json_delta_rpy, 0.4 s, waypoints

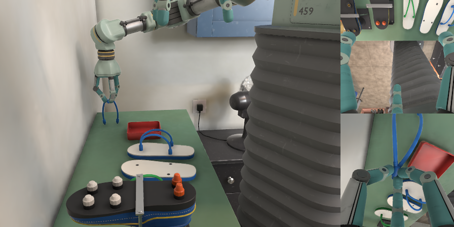R 371 -611 932, 1 0 -100, -79 61 -1, 7, tips 0 -15 146, 6 6 144, -9 7 144. L 446 -81 1242, 0 0 -100, 0 -100 0, 142, tips 0 82 147, 71 -41 147, -71 -41 147. Base. Camera 774 336 1257, -55 -76 -36, -81 59 0

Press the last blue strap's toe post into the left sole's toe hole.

{"right": {"position": {"x": 4.3, "y": 65.1, "z": 116.1}, "rotation": {"roll": 2.1, "pitch": 2.1, "yaw": -17.2}, "grip": 0.00, "thumb": {"thumb_x": 0.0, "thumb_y": 14.9, "thumb_z": -8.0}, "index": {"index_x": -11.0, "index_y": -10.0, "index_z": -9.0}, "middle": {"middle_x": 12.9, "middle_y": -10.9, "middle_z": -8.9}}, "left": {"position": {"x": 0.1, "y": -0.1, "z": -0.2}}, "base": {"forward": 0.0, "left": -0.2, "turn_left": 0.0}}
